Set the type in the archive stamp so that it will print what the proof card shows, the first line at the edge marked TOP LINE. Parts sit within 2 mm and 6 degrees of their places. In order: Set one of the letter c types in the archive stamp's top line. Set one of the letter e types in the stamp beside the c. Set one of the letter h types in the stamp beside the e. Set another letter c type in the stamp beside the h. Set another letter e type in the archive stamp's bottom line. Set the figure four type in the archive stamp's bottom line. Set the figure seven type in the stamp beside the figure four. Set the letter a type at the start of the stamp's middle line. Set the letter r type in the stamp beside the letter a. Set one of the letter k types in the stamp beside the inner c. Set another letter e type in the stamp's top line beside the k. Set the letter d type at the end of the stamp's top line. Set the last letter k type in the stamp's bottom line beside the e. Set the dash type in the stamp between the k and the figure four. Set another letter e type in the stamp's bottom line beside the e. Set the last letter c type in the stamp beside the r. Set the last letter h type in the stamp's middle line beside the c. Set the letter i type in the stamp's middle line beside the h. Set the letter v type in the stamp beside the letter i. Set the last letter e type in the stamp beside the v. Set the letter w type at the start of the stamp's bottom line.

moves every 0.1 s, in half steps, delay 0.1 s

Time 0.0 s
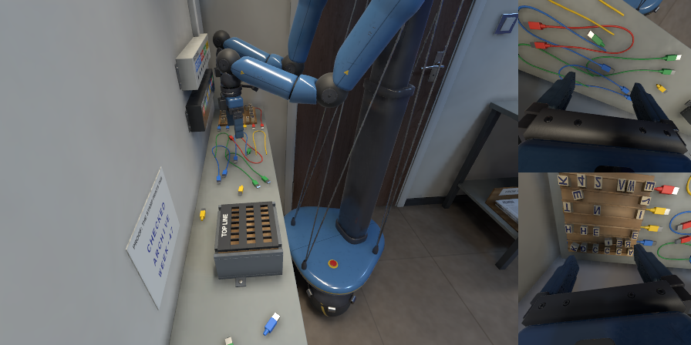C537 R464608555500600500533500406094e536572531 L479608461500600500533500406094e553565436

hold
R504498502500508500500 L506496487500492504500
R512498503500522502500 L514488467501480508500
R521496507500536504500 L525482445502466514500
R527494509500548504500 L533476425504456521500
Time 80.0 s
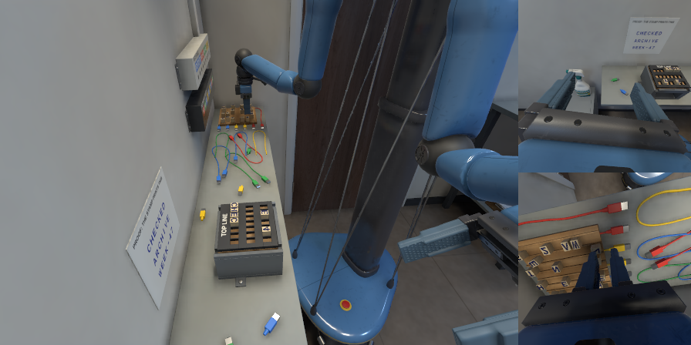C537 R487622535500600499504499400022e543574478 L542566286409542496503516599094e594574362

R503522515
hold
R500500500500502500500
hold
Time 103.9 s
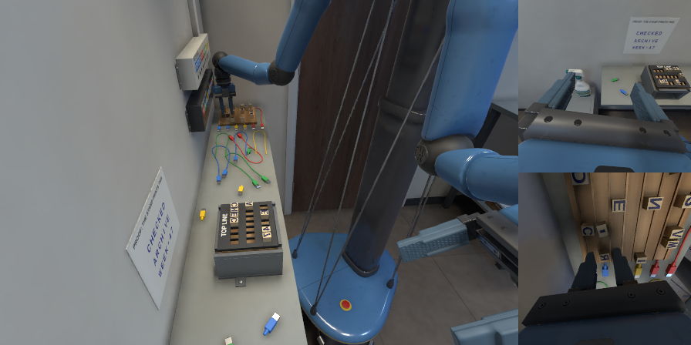C537 R462626542502600491598500519030e522567495 L542566286409542496503516599094e594574362

hold
hold
hold
hold
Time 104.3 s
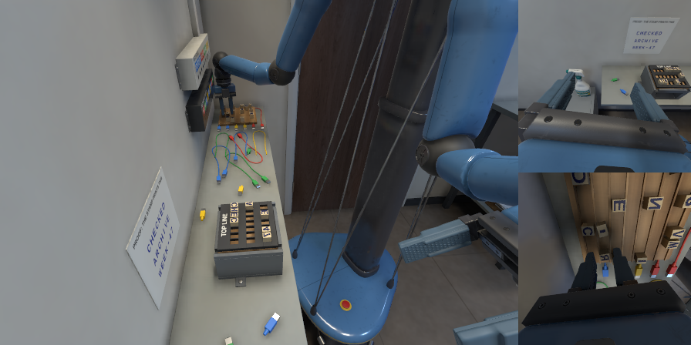C537 R462626542501600492598500519030e522567495 L542566286409542496503516599094e594574362

R500512500
R500522500
R500522500
R500516500500500500483
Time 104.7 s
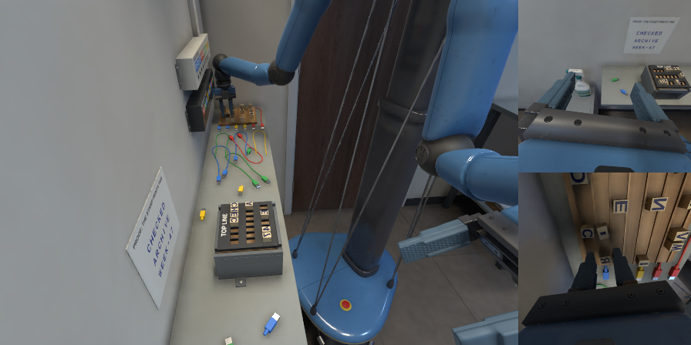C537 R462629542501600492598500519030e522567496 L542566286409542496503516599094e594574362

R500510500
R500506500
hold
hold
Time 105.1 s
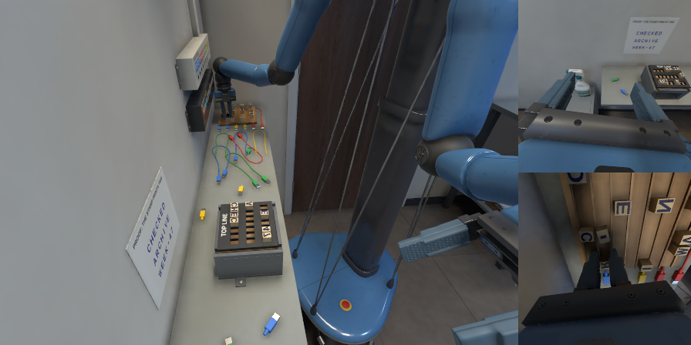C537 R462632542501600491598500519018e522567496 L542566286409542496503516599094e594574362

hold
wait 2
R500488500
R500474500
R502460500
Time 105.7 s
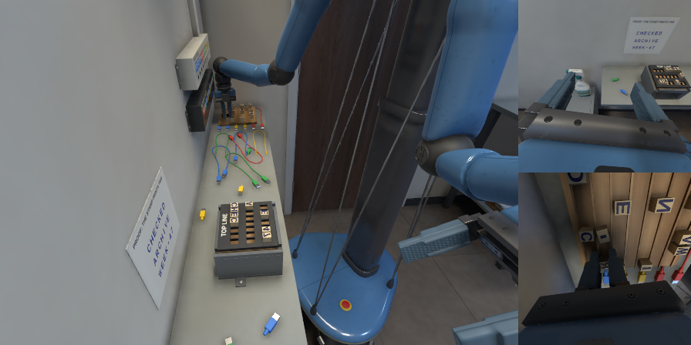C537 R462631542501600492598500519017e522567496 L542566286409542496503516599094e594574362

R506452499500502500500
R531456488500514498500
R557464471501526496500
R555476440503540496500
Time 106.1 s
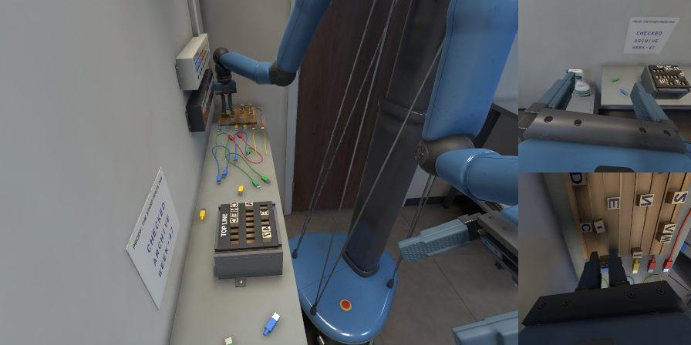C537 R465621541501600492599500515017e525568494 L542566286409542496503516599094e594574362

R540486414503550496500
R523492399503554496500
R510492394503556496500
R506492393503558496500
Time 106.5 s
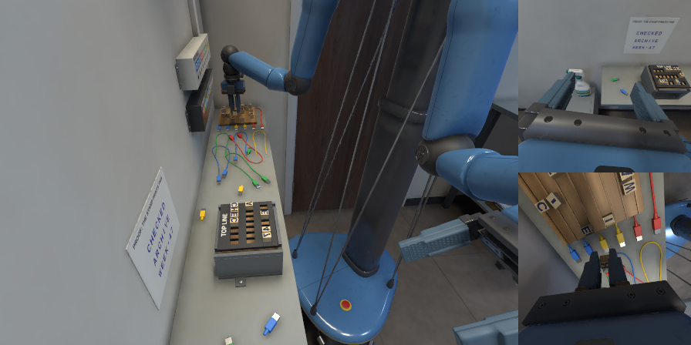C537 R474617524501600494598498479017e537573481 L542566286409542496503516599094e594574362

R505492395501556496500
R505490395500556498500
R505490395502556498500
R506492393502556498500
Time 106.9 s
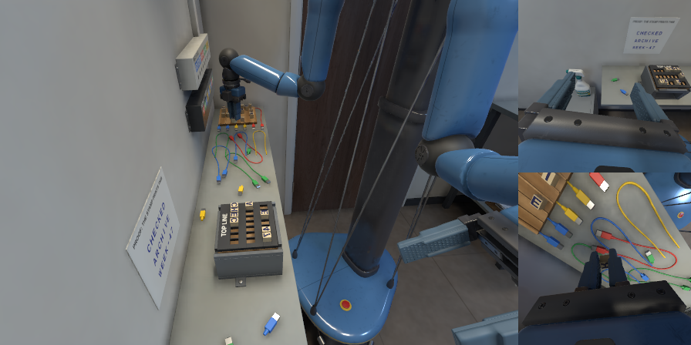C537 R475615501501600497580497440017e547574473 L542566286409542496503516599094e594574362

R506492393500556498500
R504490393500558500500
R504490393502558500500
R504492393502556500500
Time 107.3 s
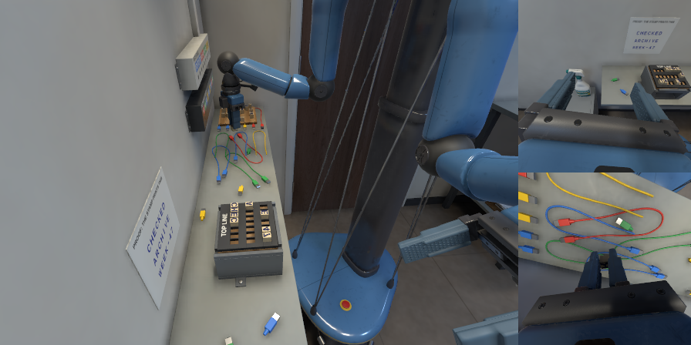C537 R477613478501600499547498412017e553574472 L542566286409542496503516599094e594574362

R504492393500556500500
R504492393500556502500
R506492393500556502500
R510494392500556502500
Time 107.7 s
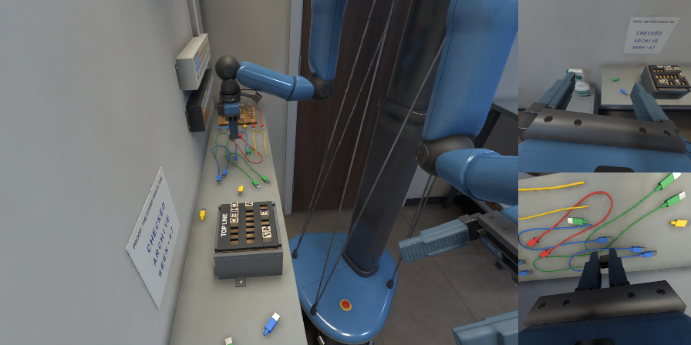C537 R478611454500600501506501400017e553574473 L542566286409542496503516599094e594574362

R514498393500556502500
R516498393499558504500
R518496391497558504500
R516494391495556503500
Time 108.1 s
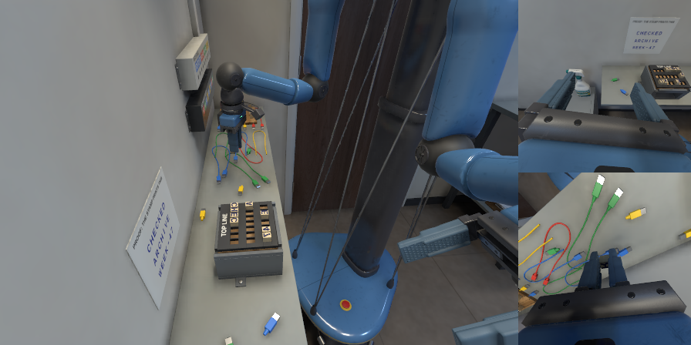C537 R481610431498600503463501407017e547574470 L542566286409542496503516599094e594574362

R516494393496556501500
R516490393496556501500
R516486391495556503500
R516482393497556504500
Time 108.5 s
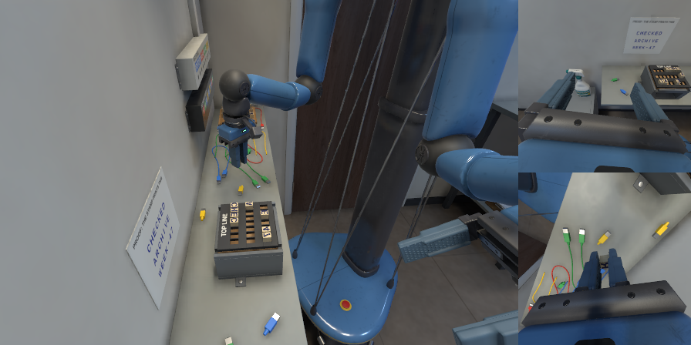C537 R485608407497600502427499431017e540573462 L542566286409542496503516599094e594574362

R518482393498556502500
R518486393498556500500
R518490395502556498500
R516496403505546497500
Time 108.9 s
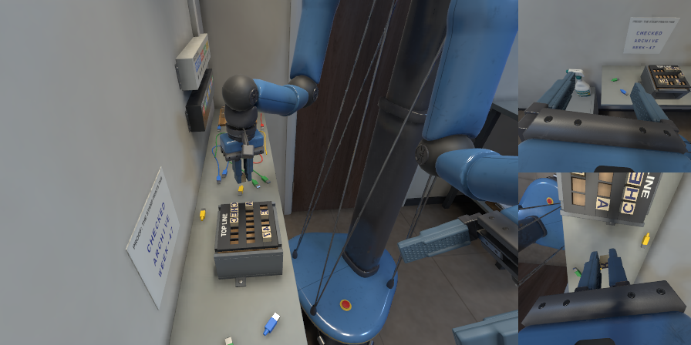C537 R489605384496600502405497468017e533569447 L542566286409542496503516599094e594574362

R516500411505534497500
R514506433504520499500
R509506455502506498500
R504504478500500498500
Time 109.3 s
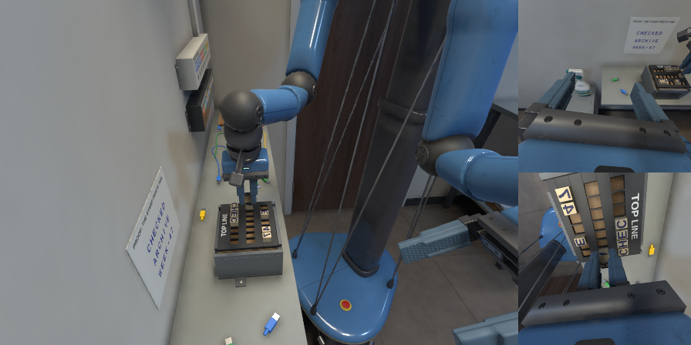C537 R492605365499600508400499494017e529562431 L542566286409542496503516599094e594574362

R501500494500500500500
hold
hold
R500514500
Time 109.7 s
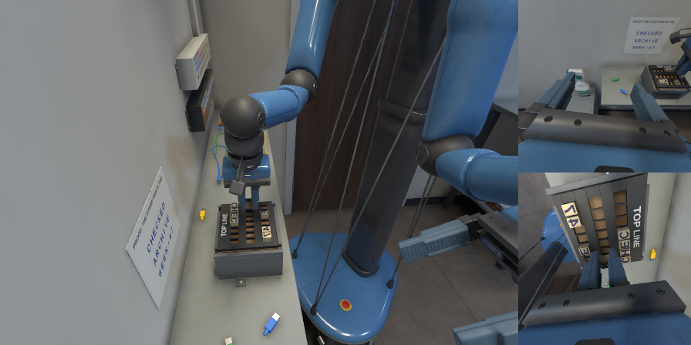C537 R493606362499600508400500495017e528560428 L542566286409542496503516599094e594574362

R498524500
R500522502
R500516500
R500512500
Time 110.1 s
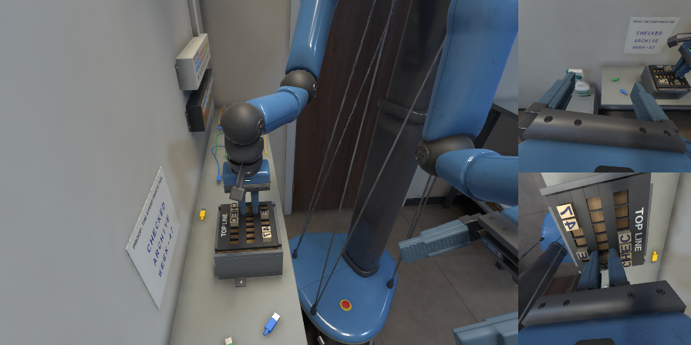C537 R493610362499600509400500495017e528560428 L542566286409542496503516599094e594574362

R500510500
hold
hold
hold
